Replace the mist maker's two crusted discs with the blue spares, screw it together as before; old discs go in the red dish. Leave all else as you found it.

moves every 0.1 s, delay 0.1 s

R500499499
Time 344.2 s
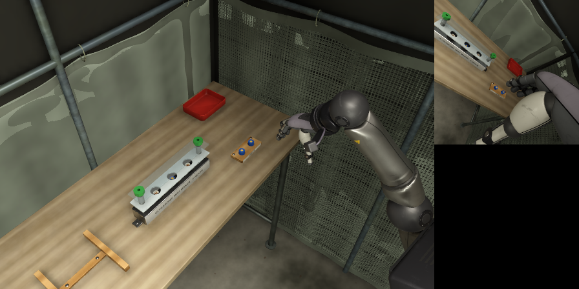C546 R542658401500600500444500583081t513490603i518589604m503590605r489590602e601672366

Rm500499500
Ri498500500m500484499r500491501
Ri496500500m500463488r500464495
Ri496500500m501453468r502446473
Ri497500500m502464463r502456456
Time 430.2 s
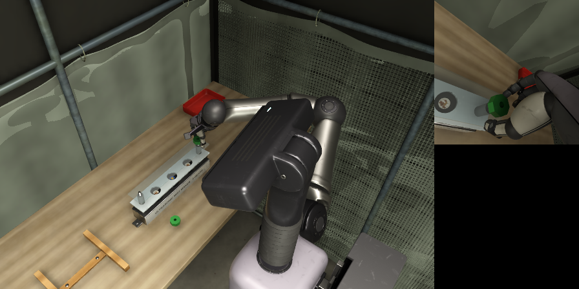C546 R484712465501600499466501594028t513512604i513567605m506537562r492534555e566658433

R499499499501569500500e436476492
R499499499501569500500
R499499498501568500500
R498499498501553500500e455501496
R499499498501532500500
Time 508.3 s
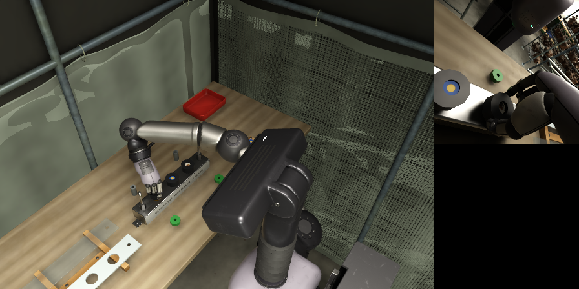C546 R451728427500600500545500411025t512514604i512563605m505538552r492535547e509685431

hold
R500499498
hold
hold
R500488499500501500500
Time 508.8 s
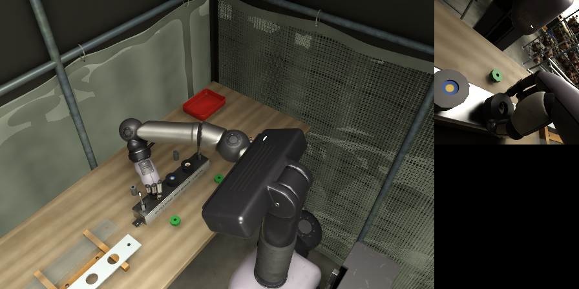C546 R451728427500600500545500411025t511514604i512563605m505538552r491536546e509685431

R499479501500506500500
R496478511500524500500e508496504
R492485522500544500500e519499510
R489496533500561500500e529502517
R487504538500570500500
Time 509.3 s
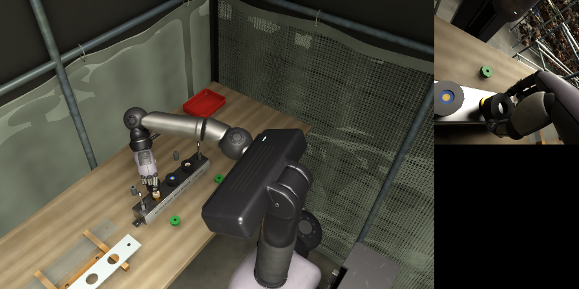C546 R450722431500600500517500401025t510514604i512563605m505538552r491536546e511684431

R487511539500573500500
R487516537500574501500
R488522534500575501500
R489527530500573501500t503521495e540494509
R492531521500563501500
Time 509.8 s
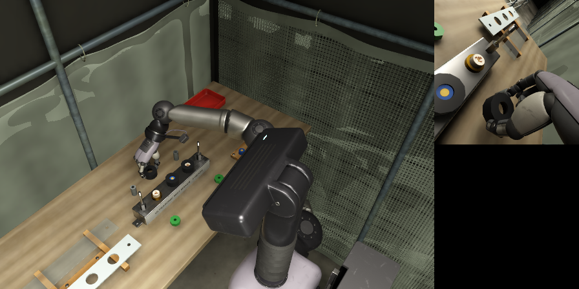C546 R445728447501600500423501436025t510514604i512563605m505538552r491536546e528683438

R495532513500549502500
R498527505500530502500
R499520501
R500512500
hold
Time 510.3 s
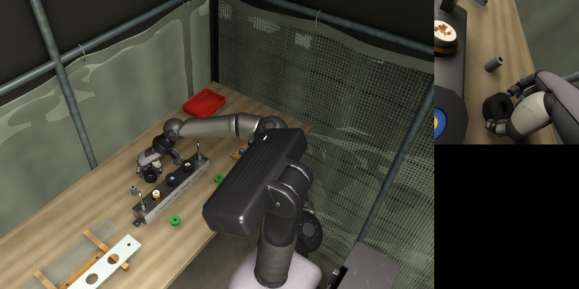C546 R443740452500600499401500485025t512514604i512563605m505538552r491536546e536681439

R500502499501500500500
hold
hold
hold
Rt500510499i502489498
Rt500501500i500499500
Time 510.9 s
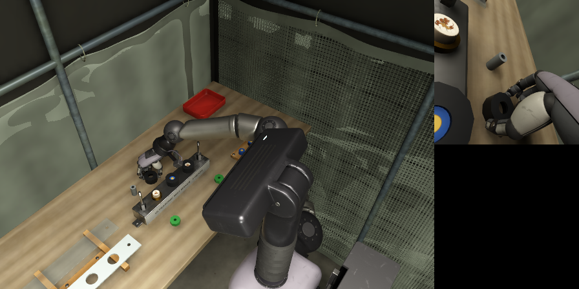C546 R443741452500600500401500485025t512514604i512563605m505538552r491536546e536681439

Rt500499500i500501500
Rt500498500i499503500
Rt500497500i500503500
Rt500493500i500508500m500499502r500499502
Rt501495500i501506500m500499505r500499504
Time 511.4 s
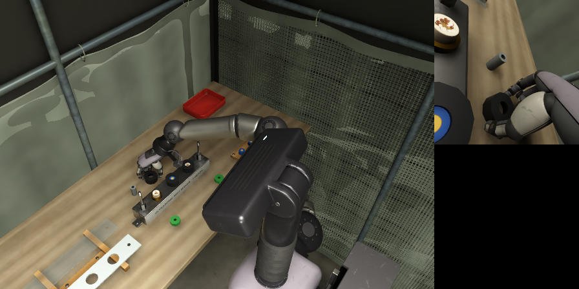C546 R443741452500600500401500485029t512511604i511566605m505538552r491536546e536681439

Rt501497500m500500506
Rm500500505r501499505
Rm500500505r501499504
R500493499500501500500m500499504r500499504
R500482499500502500500r500499503
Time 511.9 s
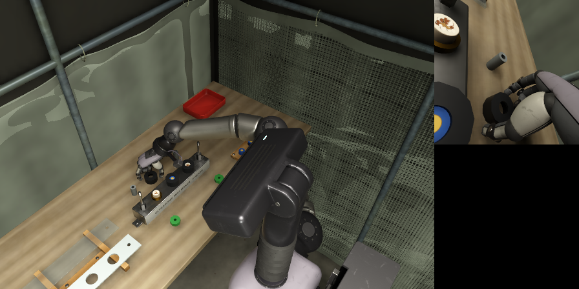C546 R443741452500600500401500485036t512506604i512572605m505537559r492535552e536681439

R501473499500514500500
R502469498500533499500
R505469498500551499500
R508471498500561500500e487426446
R513473500501566501500e476428431
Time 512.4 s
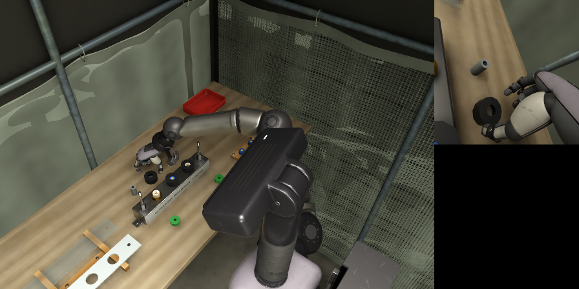C546 R443732452501600500401501514036t512506604i512572605m505536562r492534555e536669433

R518476503501569501500
R522479504501571501500
R525483504501572501500
R526487503501572501500e461488444
R527491502501572500500e462500459
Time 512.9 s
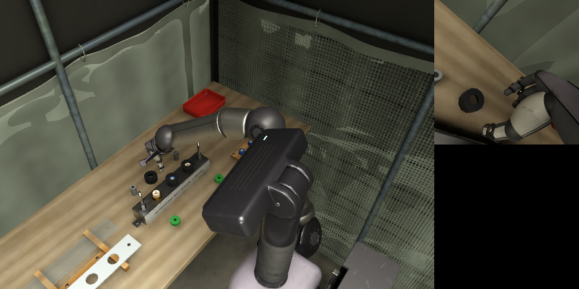C546 R451723452501600499455501589036t512506604i512572605m505536562r492534555e523646405

R527494501501572500500e463509474
R527498501500572499500
R527499500500571500500
R527501499499571500500
R527503499500570500500e475525516
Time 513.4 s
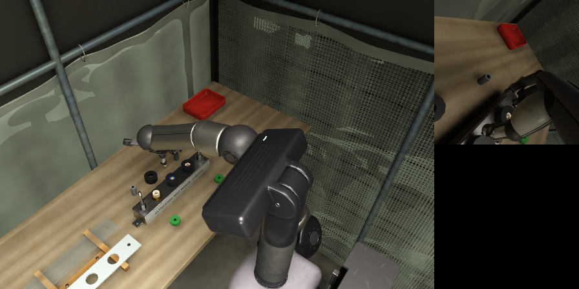C546 R462720454500600500552500585036t512506604i512572605m505536562r492534555e509648393

R527505500499570499500
R525510500499564499500
R519518500500549499500
R513523500500532499500
R507521499500517499500
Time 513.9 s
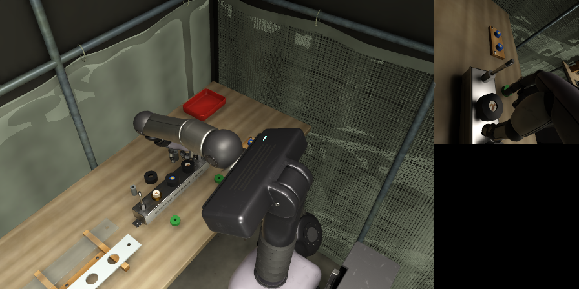C546 R472723454500600500600500509036t512506604i512572605m505536562r492534555e501658401

R504516499
R501509499500502500500
hold
hold
hold
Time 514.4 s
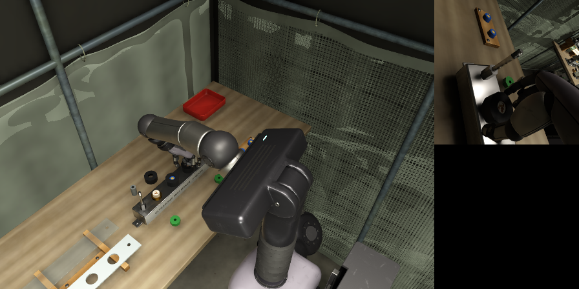C546 R474730455500600500600500494036t512506604i512572605m505536562r492534555e499661404

R500499499500499500500t500503500i500498500
R500499499500497500500t500511500i500490500
R500499499500494500500t500512500i500489500
R500499498500491500500t500511500i500489500
R500499498500486500500t501503499i501494499
R501499498500481500500t501516497i502482496m500500498r500501498
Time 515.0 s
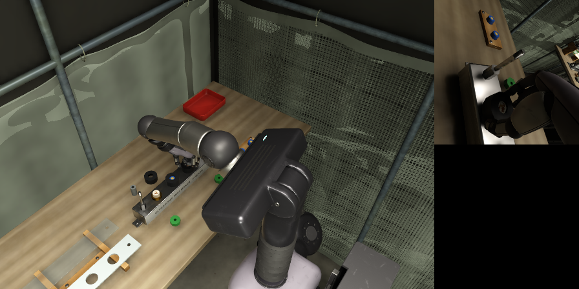C546 R474730455500600500600500499025t513513605i512565606m505536562r492534555e499661403

R501499499500473500500t501528492i504471490m500500497r500500497e509485489
R500499499500467501500t501533489i505468488
R500498499500459500500t501535488i506467487m500500497r500500498
R500498499501452500500m500500497r500500498
R500498499501445500500r500500498e527472482
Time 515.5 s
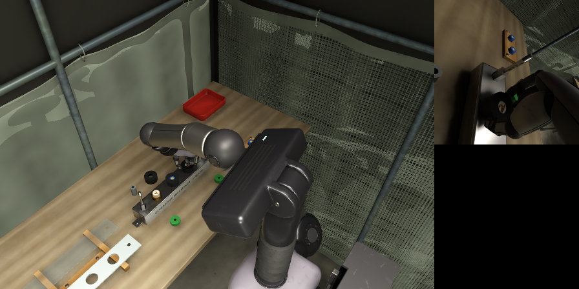C546 R474730455500600500593500537023t514514604i512563605m505536559r492534552e503655398

R501498499500439500500m500500497r500500498
R501498499500435500500
R501498499500434500500t501534488m500500498r500500498e545476498
R501498499500433500500
R501499498500433500500m500501498r500501498
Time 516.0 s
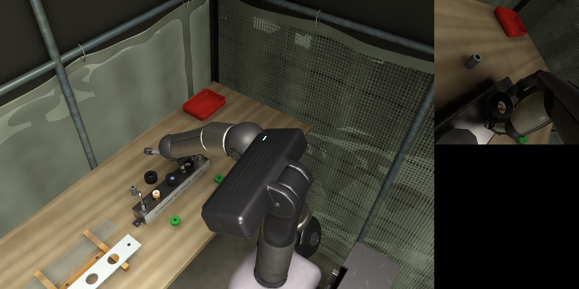C546 R474730455500600500533500594023t513514605i512563605m505537555r492534550e516644393

R501499498500433500500e561494530
R501499498500433500500
R501499499500435500500
R501499499500437501500i505466487r500501499
R501499499500438501500
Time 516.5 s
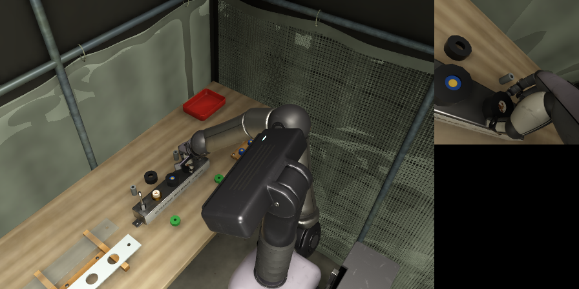C546 R474730454501600500442501582023t513515604i512564605m505538553r492535548e541642406

R501498499500439501500
R500499500500438500500
R501499500500435500500
R501499500500433500500
R501499500499432501500t507533489
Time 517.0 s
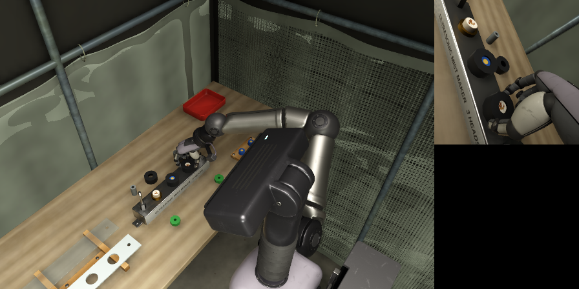C546 R474730454501600500400501508023t509515604i516563605m505538553r492536547e566672432

R501498500499432501500
R500498499500432501500
R500498499500432501500
R500499498500432501500
R500499498500432500500
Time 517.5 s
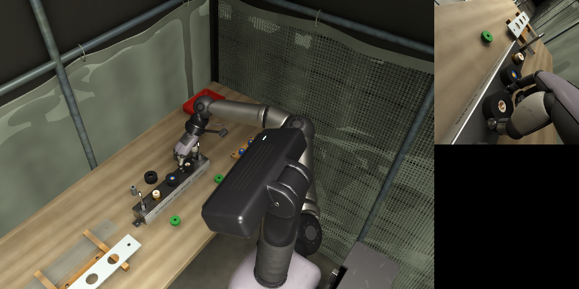C546 R474730455500600500436500424023t511516604i516564605m505538553r492536547e551680439

R500499498500432500500t507533489
R500498498500445499500
R501498499500466499500
hold
R502499499
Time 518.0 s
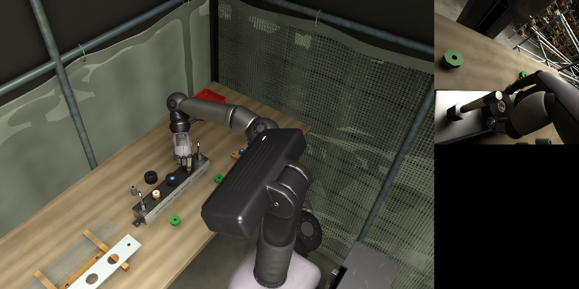C546 R474730454500600500513500401023t514515604i515564605m505538553r492536547e529682438

hold
hold
R501499499500500500500
hold
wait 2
R501499499501502500500t504527492i501471490
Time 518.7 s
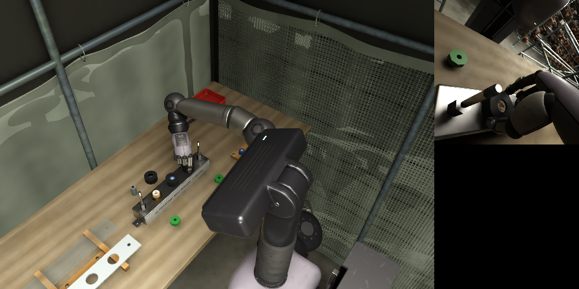C546 R474730454500600499518499402023t514515604i515564605m505538553r492536547e528682438

R501499499501506500500t502511498i500489498
R501499499501525500500t500499500i502501500
R501499499501545500500t499498500i502502500
R501499499500561500500t500497500i502503500
R501498499500569500500t501496500i501503500
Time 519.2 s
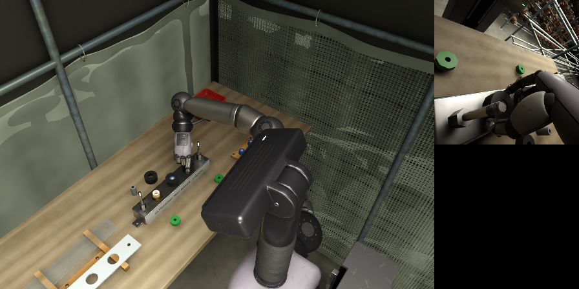C546 R474730455500600501488501401027t513513605i514567605m505538553r492536547e534681439

R500498498499571500500t500491499i500508500m500499504r500499503
R499498498499571501500t499494500i498508500m500500505r500498505
R499499498499571501500i498504500m500500505r500498507e557495489
R499499498500571502500t499500500i498498500m500500505
R498498497500570502500m500500504r500500503
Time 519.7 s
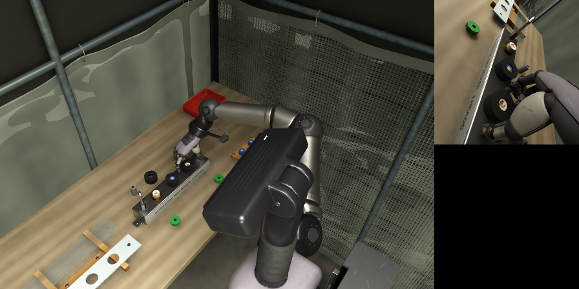C546 R475730455502600501410502457038t513505604i513575605m505537558r492534553e558678437

R497498497500569502500m500500503r500500502
R498498497500566502500m500500502
R500498499500562502500e455417437
R501497500500560502500
R501498500500558502500e418441418
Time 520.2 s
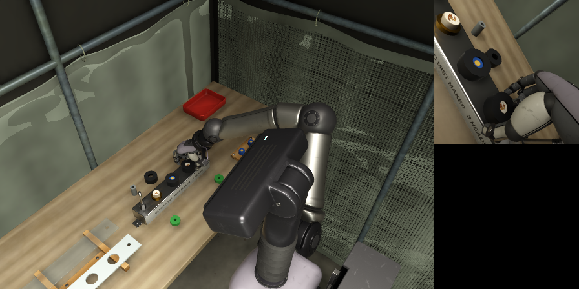C546 R474730454501600500412501547036t513506604i512572605m505537562r492533555e559656422

R500498500500558501500
R500499500501562501500
R499499500501566501500
R499499500501569500500e434511457
R498499499501570500500
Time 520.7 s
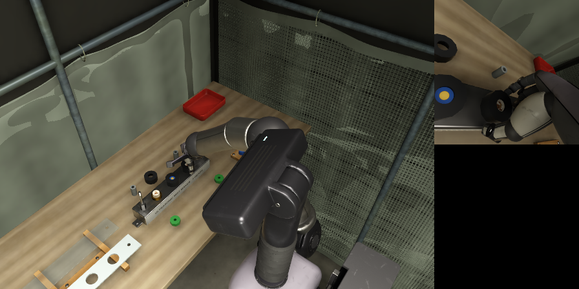C546 R475730455500600499480501598036t513506604i512572605m505537562r492533555e525640391

R499499498501570500500e453523492
R499500497501567500500e462523507
R499500497500548500500
R500500498500527500500
hold
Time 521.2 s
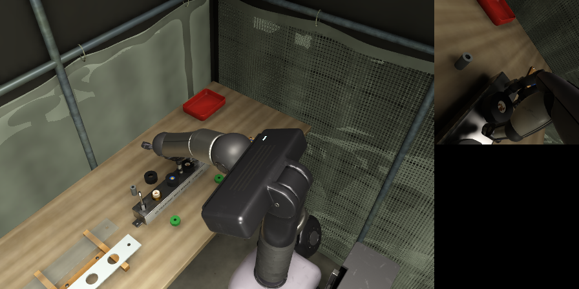C546 R474730454500600500563500578036t513506604i512572605m505537562r492533555e506648388

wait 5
R500499500
hold
hold
hold
R500499499500499500500t500505500i500496500
R500500499500494500500t500513500i500489500
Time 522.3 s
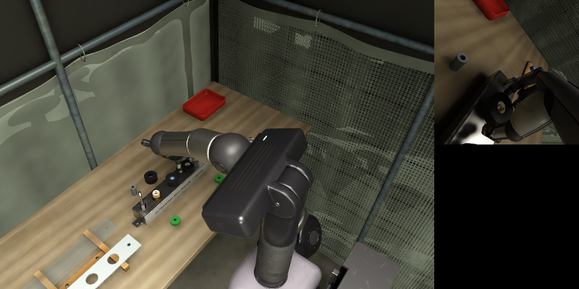C546 R474729455500600500567500575036t513506604i512572605m505537562r492533555e505649389

R501499500500476500500i500489500
R501499500500455500500t500511500i500488500e529482496
R501499499500439500500t500503500i501496500
R501499499500432500500t500512498i502490498m500500498r500501498
R501499498500429500500t500520496i502483496m500500497r500500497e556482522
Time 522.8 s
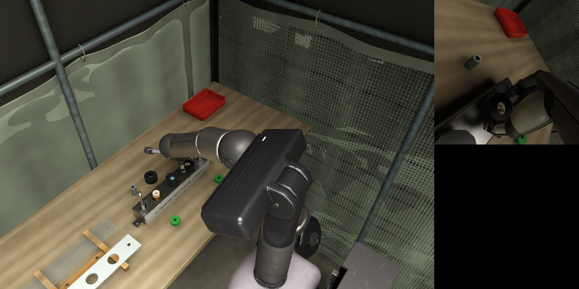C546 R474729455500600500533500595027t513511605i512564606m505537562r492533555e512644388

R501500498500429500500t500522495i502482495
R501499498501433500500t499524495i502480495m500500497r500500498
R501499498501438501500t499523495r500500498
R501499499501442501500t499522495m500500497r500500498
R500499499500444501500t499521495i503478494r500500498
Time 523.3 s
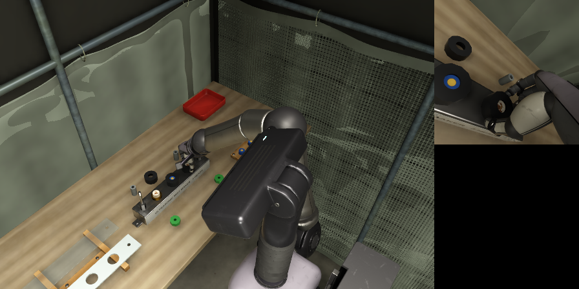C546 R474729455501600500442501581024t514514605i512564606m506537558r492534552e538641402

R500499499500445500500
R500499499500442500500m500500498r500500498
R501499500500438500500t500520496i503479495m500500498r500501498
R502499500500434501500t500514497i502485497m500500498
R502499501500431501500t500509499i501489499m500500498r500501498
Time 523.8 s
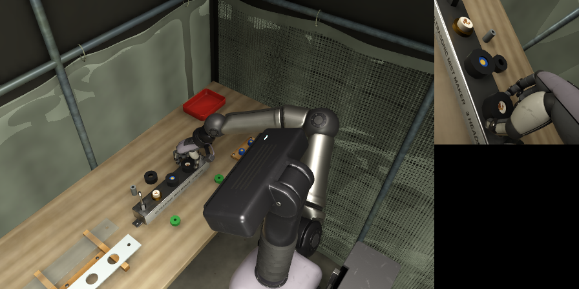C546 R474729454502600500401502514024t512514604i512564605m506537555r492534549e565669431

R502499500500429501500t500511498i501487498m500501498
R501499500499428501500t500512498i502484497r500501499
R500499499499428501500t500513498i503480496
R499499499499428501500t500514497i503477495
R499499499500428501500t501516496i503475494
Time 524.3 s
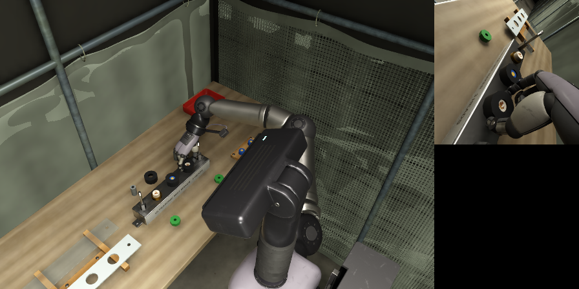C546 R475729455501600500434501425024t512516604i513567606m506538553r492536547e552679439

R500499499500429500500t502518496i503474494
R500499498500444500500i503476494
R500499498500466499500
hold
Rt502516496i501479495
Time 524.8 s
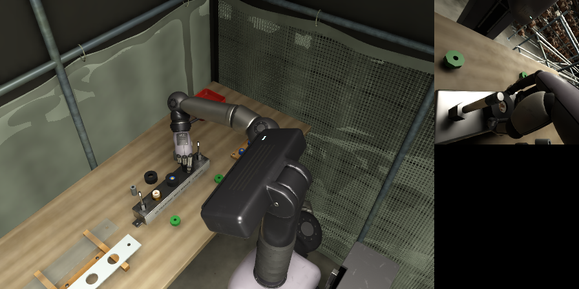C546 R474729455499600499513500401024t512515604i513565606m506538553r492536547e530681438

Rt503519496i502478495
R500499499i502477495
hold
Rt502513498i501485497
R500499499501502500500t500503500i500496500
R500499499501509500500t500499500i500501500
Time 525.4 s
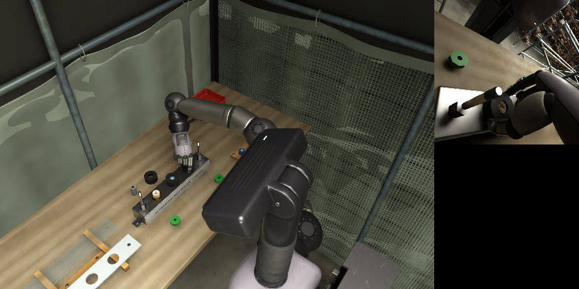C546 R474729455500600500518500402025t511514604i512565606m506538553r492536547e528681438

R500499499501529500500t500498500i500502500
R500500499500549500500t500497500i500503500
R500499499500563500500t500494500i500505500m500500501r500500501
R500499499499569500500t501494500i500506500m500499504r500499504e564497502
R500498498499570501500i500505499m500500505r500499504
